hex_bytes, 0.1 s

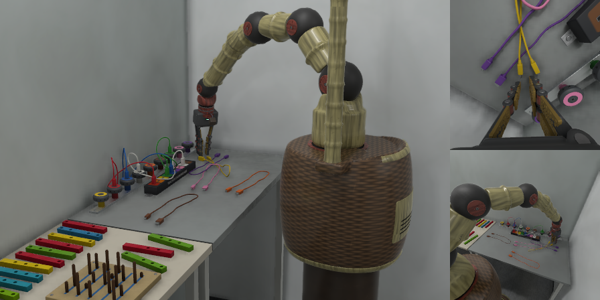R -91 704 2424, -7 98 17, -91 0 -40, 20. Base. Camera 734, 0 28 96, 100 0 0

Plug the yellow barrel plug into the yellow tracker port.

7FF7F5818800800800D98800800800
